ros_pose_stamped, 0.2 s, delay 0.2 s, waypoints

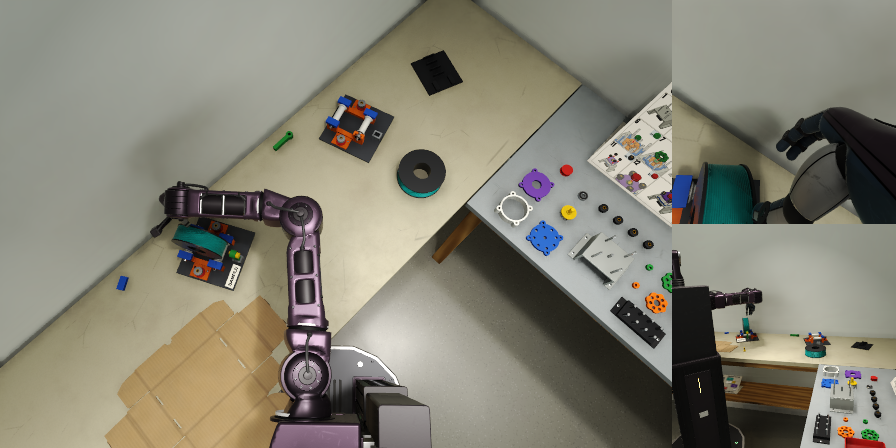R 413 -542 195, -3 17 -98, 67 -73 -15, 51, tips 12 8 104, 20 71 106, 5 71 105, -8 34 55, -18 33 50. Base. Camera 1 -184 1305, 1 -29 -96, -100 -1 -1
pose: {position: {x: 0.4132, y: -0.5424, z: 0.1948}, orientation: {x: -0.930, y: -0.356, z: -0.017, w: 0.087}}
gripper: {position: 0.0507}
thumb: {thumb_x: 0.0123, thumb_y: 0.0078, thumb_z: 0.1045}
index: {index_x: 0.0198, index_y: 0.0711, index_z: 0.1056}
middle: {middle_x: 0.0053, middle_y: 0.0711, middle_z: 0.1052}
ring: {ring_x: -0.0085, ring_y: 0.0342, ring_z: 0.0553}
little: {little_x: -0.0181, little_y: 0.0328, little_z: 0.0500}
base: {forward: 0.0000, left: 0.0000, turn_left: 0.000}

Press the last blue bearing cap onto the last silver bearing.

pose: {position: {x: 0.4826, y: -0.4916, z: 0.1848}, orientation: {x: -0.971, y: -0.216, z: -0.048, w: 0.095}}
gripper: {position: 0.0504}
thumb: {thumb_x: 0.0124, thumb_y: 0.0079, thumb_z: 0.1045}
index: {index_x: 0.0198, index_y: 0.0713, index_z: 0.1056}
middle: {middle_x: 0.0052, middle_y: 0.0713, middle_z: 0.1053}
ring: {ring_x: -0.0085, ring_y: 0.0342, ring_z: 0.0549}
little: {little_x: -0.0179, little_y: 0.0328, little_z: 0.0501}
base: {forward: -0.0001, left: 0.0007, turn_left: 0.001}
